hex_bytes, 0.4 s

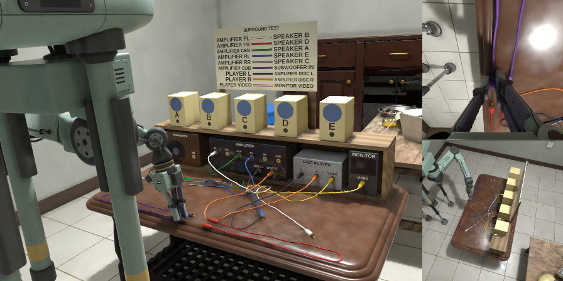R -143 541 1072, 18 98 -12, 53 0 85, 11. Base. Camera 562, -2 28 96, 100 8 0

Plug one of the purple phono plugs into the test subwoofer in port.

7CF80C721800800800FFF800800800
